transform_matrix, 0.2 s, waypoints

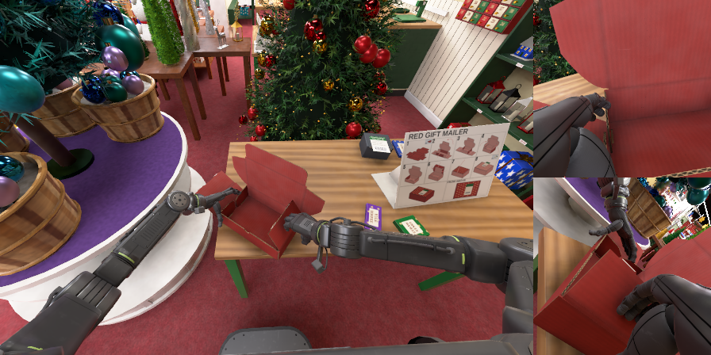R 399 -107 106, 18 4 -98, 70 69 16, 49, tips 12 7 104, 17 67 105, 3 70 105, -11 72 102, -23 74 92. L 531 104 53, -20 -59 -78, -89 44 -10, 81, tips 12 31 89, 18 -111 89, 3 -111 91, -11 -111 87, -26 -105 71. Base. Head -3 49. Camera 128 -5 688, 66 -3 -75, -5 -100 0
right matrix: -0.687 0.704 0.181 0.399 0.721 0.692 0.041 -0.107 -0.096 0.158 -0.983 0.106; gripper: 0.049; thumb: 0.012 0.007 0.104; index: 0.017 0.067 0.105; middle: 0.003 0.070 0.105; ring: -0.011 0.072 0.102; little: -0.023 0.074 0.092
left matrix: -0.406 -0.892 -0.199 0.531 -0.678 0.440 -0.589 0.104 0.613 -0.104 -0.783 0.053; gripper: 0.081; thumb: 0.012 0.031 0.089; index: 0.018 -0.111 0.089; middle: 0.003 -0.111 0.091; ring: -0.011 -0.111 0.087; little: -0.026 -0.105 0.071
base: 0.000 0.000 0.000
head: -0.048 0.850

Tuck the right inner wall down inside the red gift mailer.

right matrix: -0.718 0.688 0.108 0.410 0.693 0.721 0.007 -0.097 -0.073 0.080 -0.994 0.098; gripper: 0.053; thumb: 0.012 0.007 0.105; index: 0.017 0.072 0.105; middle: 0.003 0.072 0.104; little: -0.023 0.073 0.092
left matrix: -0.389 -0.893 -0.225 0.529 -0.683 0.444 -0.580 0.103 0.618 -0.072 -0.783 0.046; thumb: 0.010 0.031 0.089; index: 0.011 -0.096 0.097; ring: -0.011 -0.111 0.088; little: -0.026 -0.105 0.069
